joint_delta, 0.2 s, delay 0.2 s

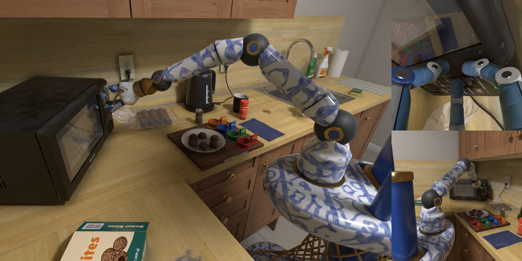R joints 20 50 23 72 10 -4 32, 856 -65 193, 91 3 -42, 24 -86 45, 20, tips 0 -19 146, 14 8 145, -16 10 147. Torso joints 584. Base. Camera 364 668 543, 15 -86 -49, -98 -20 4

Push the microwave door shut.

R502508506488495507497504t500498500i505503502m499500500 B500500500
